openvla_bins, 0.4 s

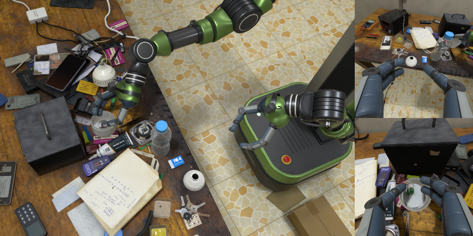R -231 -2 1099, -73 63 28, -52 -77 37, 29, tips 0 -24 145, 12 21 146, -12 21 146. L 172 49 977, -75 59 28, -48 -79 38, 40, tips 0 29 146, 12 -28 147, -12 -28 147. Camera 1060, 7 -47 -88

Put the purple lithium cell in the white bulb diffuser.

137 123 125 128 128 128 62 128 128 128 128 128 128 128 128 128 128 128 128 128 128 128 81 128 128 128 128 128 128 128 128 128
